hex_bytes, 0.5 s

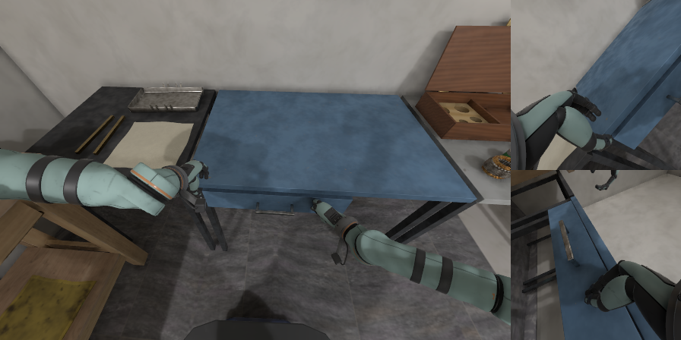R 190 575 312, -10 79 61, -61 -53 59, 0, tips 13 33 104, 18 40 105, 4 36 102. L -148 423 303, 2 99 17, -16 17 -97, 35, tips 13 -16 104, 18 -63 105, 3 -64 105. Base. Head 2 38. Camera 1286, -1 77 64, 100 1 0

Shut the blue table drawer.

7B0859856800800800FFF8008008008008008008008008007FD8067FC800800800901800800800800800800800800800800800800800800
